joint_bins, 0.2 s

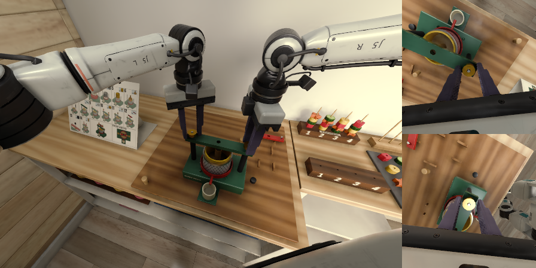R joints 128 50 -124 117 -70 78 163, 399 -232 209, 0 0 -100, -96 27 0, 39. L joints 99 -6 -91 60 -82 93 -112, 494 -74 208, 0 0 -100, -4 100 0, 38. Torso joints 377. Base. Head -14 45. Camera 149 -20 549, 69 -17 -71, -24 -97 0

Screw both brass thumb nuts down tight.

126 129 130 128 127 129 106 77 130 128 125 128 131 126 149 76 128 128 128 128 128 128
